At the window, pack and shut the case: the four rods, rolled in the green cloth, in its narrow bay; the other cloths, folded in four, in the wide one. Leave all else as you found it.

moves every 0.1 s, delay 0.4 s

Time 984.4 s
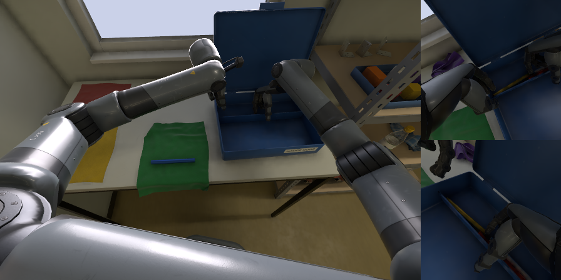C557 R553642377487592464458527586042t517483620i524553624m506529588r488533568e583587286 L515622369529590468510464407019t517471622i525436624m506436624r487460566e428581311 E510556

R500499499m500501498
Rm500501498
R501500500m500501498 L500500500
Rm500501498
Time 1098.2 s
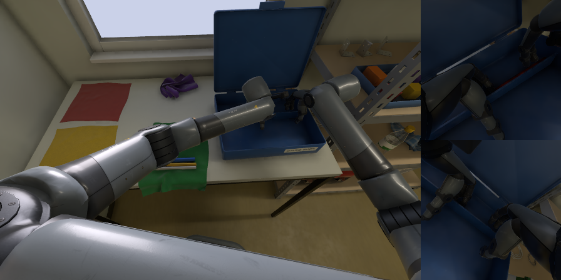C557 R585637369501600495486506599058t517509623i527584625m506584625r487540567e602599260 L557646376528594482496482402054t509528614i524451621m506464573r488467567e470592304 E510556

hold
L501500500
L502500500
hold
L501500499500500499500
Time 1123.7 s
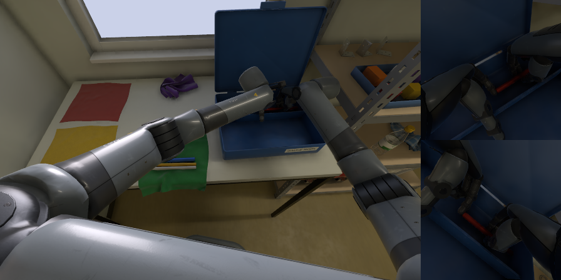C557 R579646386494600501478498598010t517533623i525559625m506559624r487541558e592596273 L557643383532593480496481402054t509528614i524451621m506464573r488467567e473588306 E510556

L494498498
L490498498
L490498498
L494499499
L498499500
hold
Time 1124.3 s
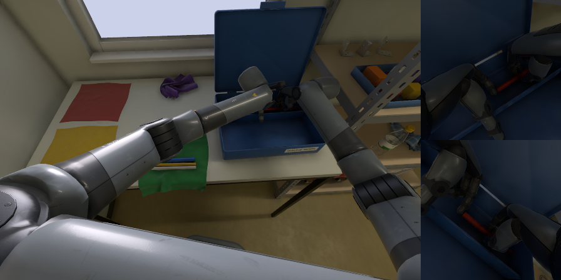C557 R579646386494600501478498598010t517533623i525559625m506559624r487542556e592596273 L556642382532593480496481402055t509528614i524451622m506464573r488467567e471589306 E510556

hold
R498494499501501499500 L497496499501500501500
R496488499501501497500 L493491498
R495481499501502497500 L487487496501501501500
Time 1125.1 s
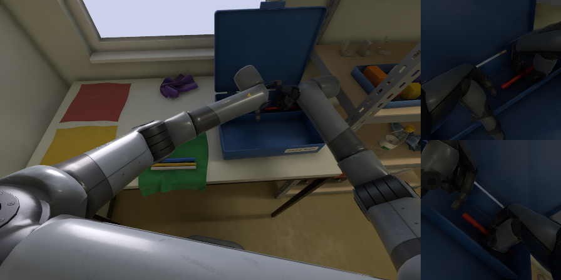C557 R578644386496600502479497598010t517533623i525559625m506559624r487542556e593597272 L552640381531593481496482402055t509528614i524450622m506464573r488467567e466591306 E510556

R476482486501503499500 L473479491503504504500
R470490484501502499500 L471481491503504504500
R468493484 L470483492503503503500
R467497483501500500500 L469486492504503503500
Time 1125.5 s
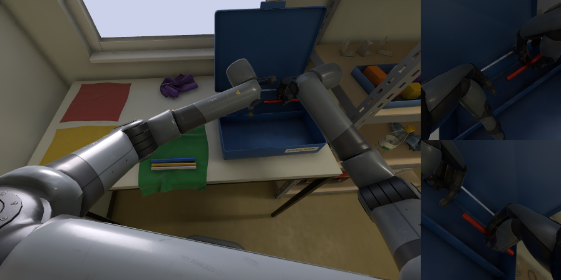C557 R576633385500600504483496598010t517533623i525559625m506559624r487542556e594596271 L544633379528595484493485401055t509528614i524450622m506464573r488467567e454592307 E510556

R467497483501500500500 L468489491504504503500
R468498482501501500500 L467492491503504503500
R468497482501500500500 L467493491503503503500
R468499482501500500500 L467494492503503503500e469497490
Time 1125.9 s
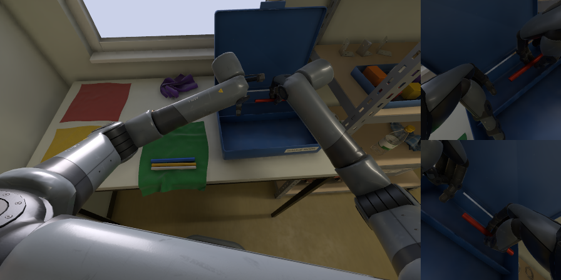C557 R565626379502600505486495599010t517533623i525559625m506559624r487542556e593600268 L532625376523597488489490401055t509528614i524450622m506464573r488467567e442593307 E510556

R468499483501500500500 L466495492503503502500
R468500482501500500500 L466496492502503502500
R468500480502500500500 L466496492502503502500
R469500480 L467496492503503502500
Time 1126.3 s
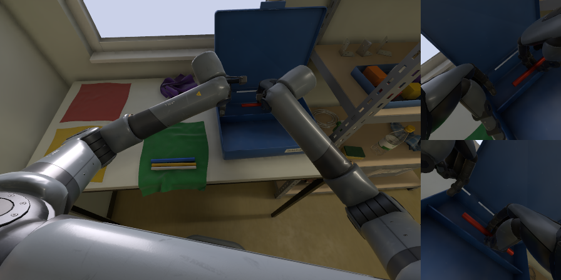C557 R550625370502600508487493599010t517533623i525559625m506559624r487542556e590604265 L516620372518598494484497401055t509528614i524450622m506464573r488467567e429595303 E510556

R470501480501500500500 L466496492503503501500
R470501480501500500500 L466497492502503501500
R470502479502500500500 L466498492502503502500
R470502479 L466499492503502501500
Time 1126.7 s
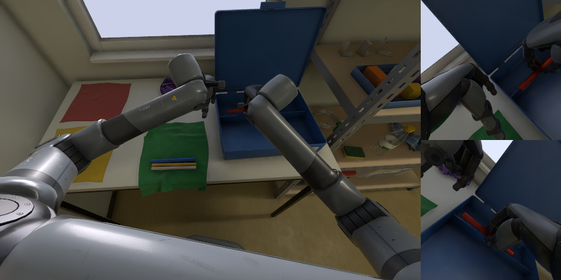C557 R536625363502599510487490599010t517533623i525559625m506559624r487542556e586608263 L501618369514599497480500402055t509528614i524450622m506464573r488467567e415593297 E510556

R471502479501500501500e490506496 L466499492503502501500e472487476
R471502478502500501500e491506496 L466499491502503501500
R471503478e489506495 L466499491502503500500
R471503478501500500500e487506495 L466500491502502500500
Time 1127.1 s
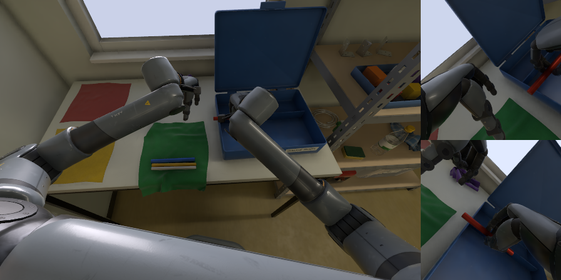C557 R523625354502599513488488598010t517533623i525559625m506559624r487542556e581612260 L486617365512599501475504403055t509528614i524450622m506464573r488467567e403591288 E510556

R471502477502500500500e487505495 L466500491503501501500
R471503477502500500500 L466500491503501501500
R471504477502500500500 L466500491502502500500
R472504477e494500504 L466500490502502500500
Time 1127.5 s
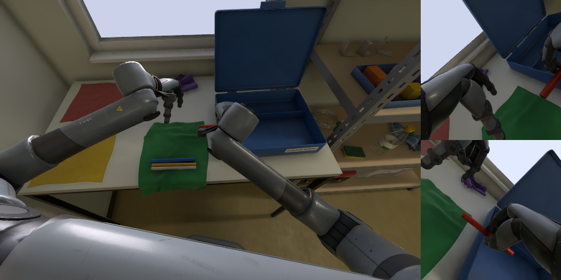C557 R510626345501599515488485598010t517533623i525559625m506559624r487542556e576615258 L471616362512599505471508405055t509528614i524450622m506464573r488467567e391585277 E510556

R472504477502500501500e497498507 L465500490502502500500
R473507477502500501500e492501502 L466500491503502500500
R474509476502500500500e487504496 L466500490503502500500
R475512476502500500500e487504494 L466500489503502500500
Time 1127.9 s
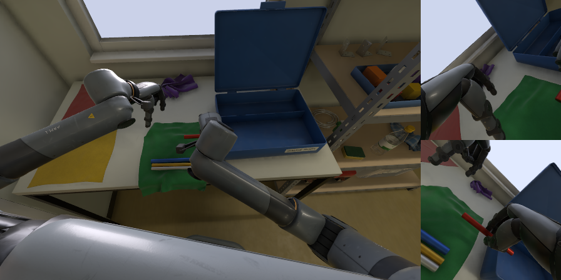C557 R497628335502598518488482598010t517533623i525559625m506559624r487542556e570617256 L457616358512599509469512406055t509528614i524450622m506464573r488467567e382577264 E510556

R475514477 L466500489503503500500
R477516477502500500500 L467501489503503500500
R478516478 L467502488503504500500
R480516480502500501500m500498500r500501500 L470503488503504500500
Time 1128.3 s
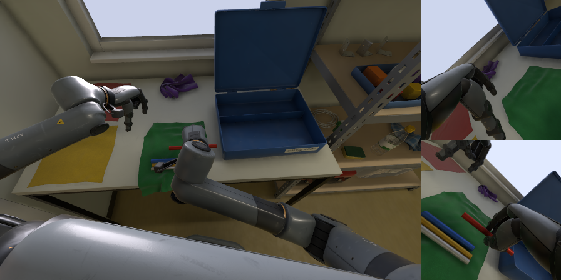C557 R486630325501598521489479597010t517533623i525559625m506559624r487542556e567617257 L442616354512598513466516407055t509528614i524450622m506464573r488467567e377568251 E510556

R483514482 L474503490503504500500
R488511486501500500500 L481502493502503500500
R492507491501500500500 L487501495501502500500
R496504496
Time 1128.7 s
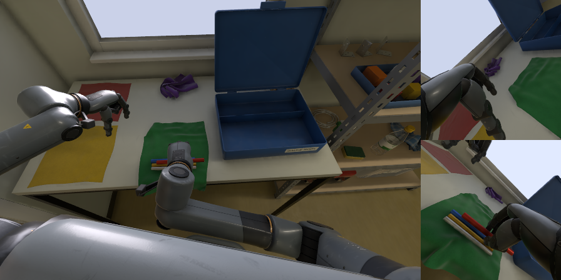C557 R475637315501597524489476597010t517533623i525559625m506559624r487542556e561619254 L427617350514598517462521410055t509528614i524450622m506464573r488467567e376562238 E510556

L498500499500500500500
hold
hold
hold
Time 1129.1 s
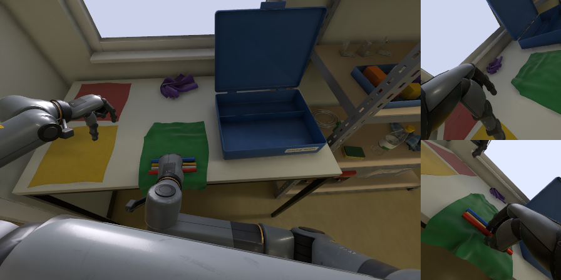C557 R470642309501597526489474596010t517533623i525559625m506559625r486543556e558620251 L419618346515597520457524413055t509528614i524450622m506464573r488467567e376559232 E510556

hold
hold
L501500500
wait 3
R500500499
R500501499
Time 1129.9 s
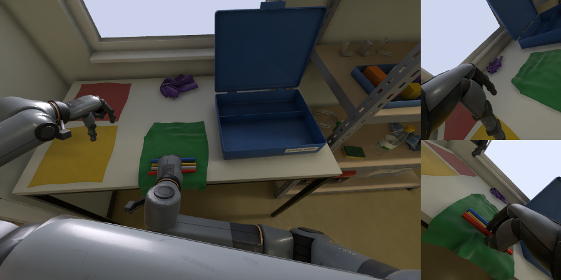C557 R469642309501597526489474596010t517533623i525559625m506559625r486543556e557620251 L418618346515597520457524413055t509528614i524450622m506464573r488467567e376559232 E510556

R500503500
R501504500500501500500
R501505500
R500505499
R500505499499500500500
R500505500
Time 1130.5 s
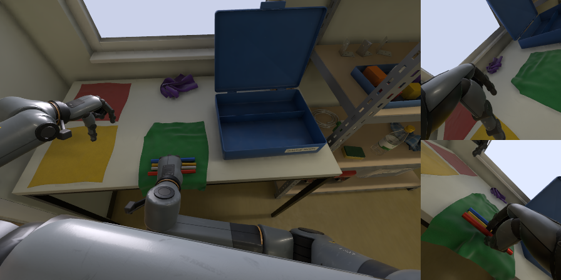C557 R469643309501597526489474596010t517533623i525559625m506559625r486543556e558620251 L418618346515597520457524413055t509528614i524450622m506464573r488467567e376559232 E510556

R500505500
R501505500500501500500e501499502
R500500500500500500500t501509498i500495499m500495498
hold
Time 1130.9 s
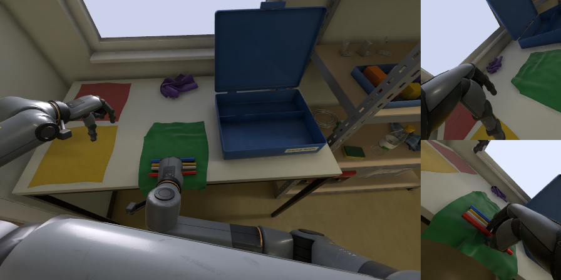C557 R469645309501597525490475596010t517533623i525559625m506559625r486543556e558620250 L418618346515597520457524413055t509528614i524450622m506464573r488467567e376559232 E510556

hold
R501500500
Ri499494498m500495498
hold
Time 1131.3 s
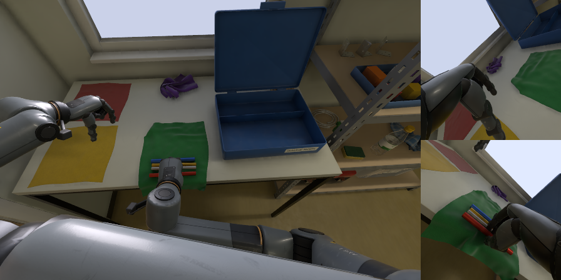C557 R469646309501597525490475596009t517533623i525560625m506559625r486543556e558620251 L418618346515597520457524413055t509528614i524450622m506464573r488467567e376559232 E510556

hold
R501500500500501500500t501508498i500495498m500496498r500500501
Rt500503499i500500499m500500499r500499505
R500500500t500497500i500504500m500505500
Rt500496500i500505500m500506500r500497507
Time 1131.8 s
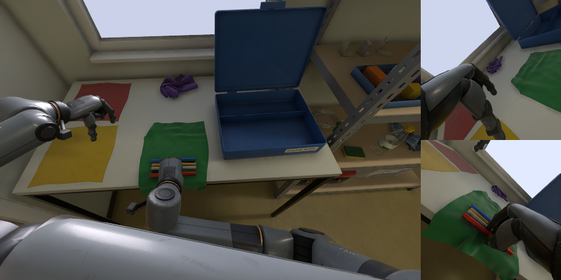C557 R469646309501597525490475596009t517533623i525559625m506559625r486543556e558620251 L418618346515597520457524413055t509528614i524450622m506464573r488467567e376559232 E510556

Rt500495500i500504500m500505500r500498507
Rm500502500r500499505
Rt500496501
Rt500496501
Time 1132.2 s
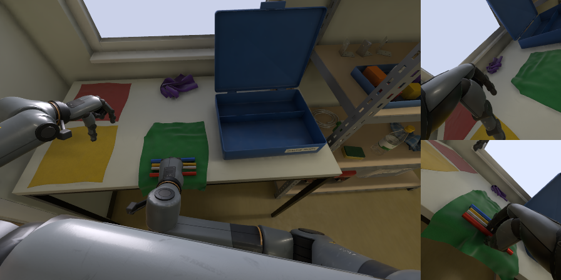C557 R469646309501597525491475596011t517533623i525561625m506561625r487542560e558620251 L418618346515597520457524413055t509528614i524450622m506464573r488467567e376559232 E510556

hold
hold
hold
Rt500496501
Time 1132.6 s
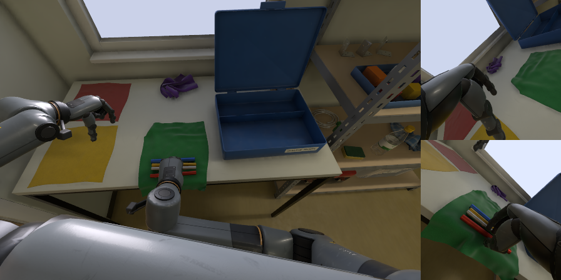C557 R469646309501597525491475596018t517530623i525565625m506565625r487540567e558620251 L418618346515597520457524413055t509528614i524450622m506464573r488467567e376559232 E510556

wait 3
R500500499501500501500
R500500499503500501500
R500499499505499502500
R500499499506499502500
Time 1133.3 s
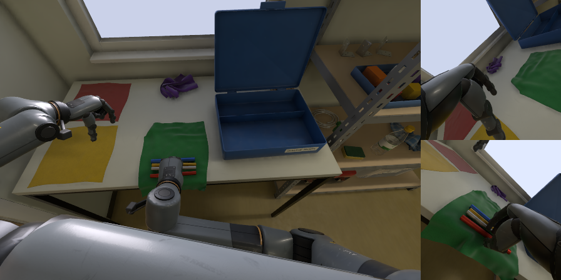C557 R469646309501597525491475596019t517529624i525565625m506565625r487540567e558620251 L418618346515597520457524413055t509528614i524450622m506464573r488467567e376559232 E510556

R500498499506500502500
R500499500506501502500t500499500
R499499500506501501500t500501500
R499499501506501501500t500503499
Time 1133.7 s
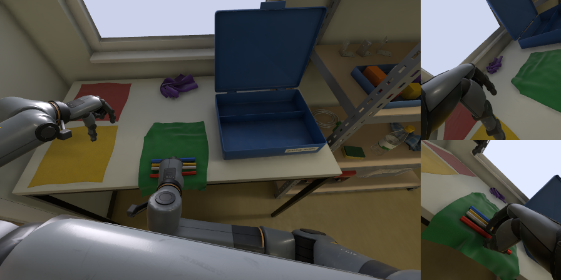C557 R469645309499595530491470595021t517527624i525565625m506565625r487540567e559620250 L418618346515597520457524413055t509528614i524450622m506464573r488467567e376559232 E510556

R499499502507501501500
R499500505505501500500
R499500508503501500500
R499500508502500500500
